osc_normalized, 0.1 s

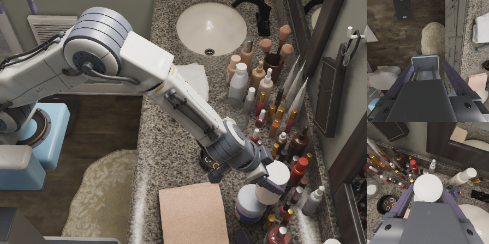R 217 -762 232, 14 -56 -81, -97 -25 0, 67. L 622 -83 400, 0 0 -100, 0 -100 0, 80. Camera -215 -558 1026, 60 2 -80, 3 -100 0

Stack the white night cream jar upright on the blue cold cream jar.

[0.001, 0.009, -0.046, -0.006, -0.003, -0.014, -0.42, 0.000, 0.000, 0.000, 0.000, 0.000, 0.000, -1.00]
